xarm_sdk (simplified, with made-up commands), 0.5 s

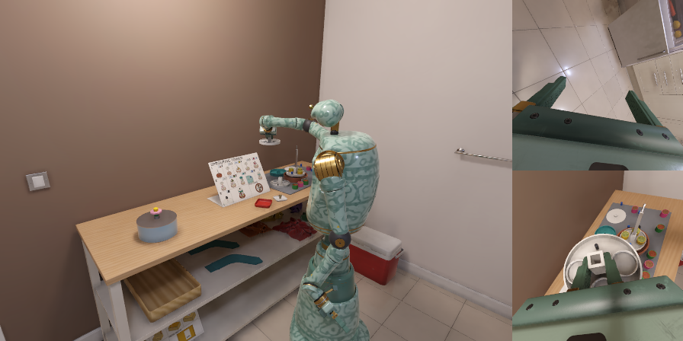R 505 -524 1248, 10 -77 -64, -99 -13 0, 24. L -77 325 589, -75 26 -60, -18 80 57, 110. Base. Camera -9 1355 1621, 30 -91 -30, -95 -31 0
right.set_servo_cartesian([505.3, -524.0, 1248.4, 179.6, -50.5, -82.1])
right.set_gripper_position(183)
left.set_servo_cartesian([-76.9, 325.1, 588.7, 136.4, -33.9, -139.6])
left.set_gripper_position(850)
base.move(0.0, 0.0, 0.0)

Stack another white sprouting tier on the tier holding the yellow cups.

right.set_servo_cartesian([497.6, -541.1, 1254.1, 179.6, -50.6, -87.6])
right.set_gripper_position(0)
left.set_servo_cartesian([-77.0, 325.5, 588.6, 136.5, -34.0, -139.6])
